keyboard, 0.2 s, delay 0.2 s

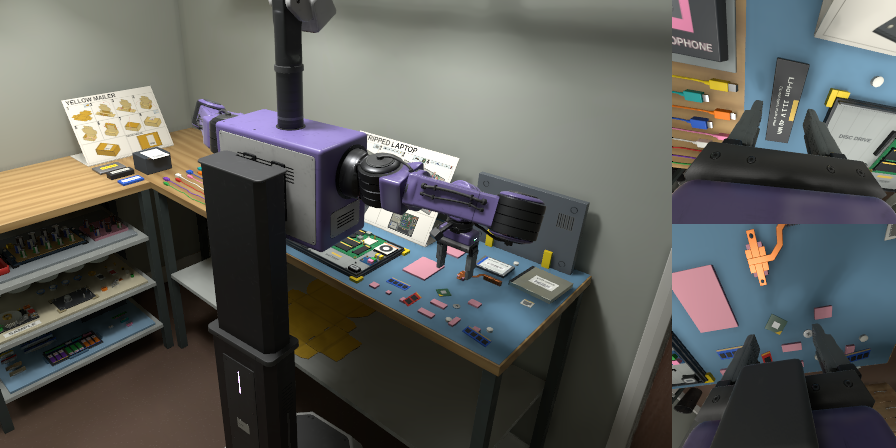R 328 757 1244, 0 100 0, 73 0 -68, 77. L -92 782 1741, 0 100 0, 72 0 -69, 58. Base. Camera 840, 0 45 89, 100 -1 0

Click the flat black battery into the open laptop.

L> f10
